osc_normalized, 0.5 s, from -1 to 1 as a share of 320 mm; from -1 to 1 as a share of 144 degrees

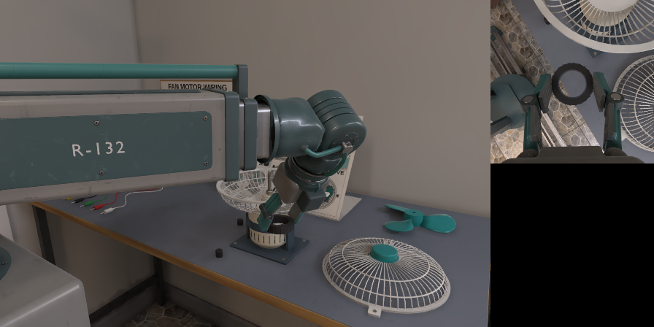R 506 -142 145, 28 50 -82, 87 -50 -1, 52. Base. Camera 0 -428 412, 79 56 -27, 57 -82 -2

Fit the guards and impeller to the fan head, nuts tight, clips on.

[0.172, 0.117, 0.149, 0.000, 0.000, 0.000, 0.11, 0.000, 0.000, 0.000]
